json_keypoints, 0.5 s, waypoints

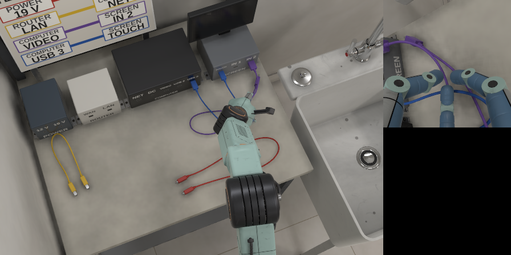R 538 -317 43, 34 -50 -80, -46 65 -60, 12, tips 0 -14 146, 11 7 146, -12 7 146. Base. Camera 83 145 1454, 31 -18 -93, -48 -88 1
{"arm": {"points": [496.5, -257.2, 138.5, 545.0, -327.1, 52.4, 530.3, -306.6, 33.3], "thumb": [0.0, -14.1, 146.1], "index": [11.5, 6.6, 145.9], "middle": [-12.3, 7.1, 145.7]}, "base": [0.0, 0.0, 0.000]}

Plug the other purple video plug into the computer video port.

{"arm": {"points": [500.2, -268.5, 112.3, 545.9, -331.5, 20.3, 535.1, -316.8, 7.6], "thumb": [0.0, -9.1, 146.6], "index": [7.0, 4.7, 146.8], "middle": [-7.6, 4.2, 146.5]}}
